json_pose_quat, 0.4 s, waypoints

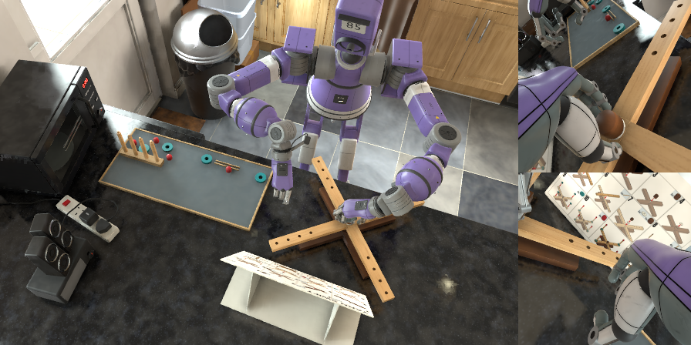R 538 -152 134, 0 0 -100, 99 17 0, 28, tips 16 18 107, 16 76 107, 6 44 74, -10 40 66. L 572 76 92, 0 0 -100, 10 100 0, 45, tips 16 -17 124, 24 -77 125, 6 -76 125, -10 -40 65. Base. Camera 1289 -108 1345, -56 -10 -82, -18 98 1
{"right": {"position": [0.538, -0.152, 0.134], "rotation": [0.001, -0.643, -0.766, 0.000], "gripper": 0.028, "thumb": [0.016, 0.018, 0.107], "index": [0.016, 0.076, 0.107], "middle": [0.006, 0.044, 0.074], "ring": [-0.010, 0.040, 0.066]}, "left": {"position": [0.572, 0.076, 0.092], "rotation": [0.002, 0.049, 0.999, -0.001], "gripper": 0.045, "thumb": [0.016, -0.017, 0.124], "index": [0.024, -0.077, 0.125], "middle": [0.006, -0.076, 0.125], "ring": [-0.010, -0.040, 0.065]}, "base": [0.000, 0.000, 0.000]}

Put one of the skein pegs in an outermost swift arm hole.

{"right": {"gripper": 0.027, "thumb": [0.016, 0.017, 0.107], "ring": [-0.010, 0.041, 0.065]}, "left": {"position": [0.572, 0.076, 0.107], "gripper": 0.044, "index": [0.024, -0.076, 0.126], "ring": [-0.010, -0.040, 0.066]}}
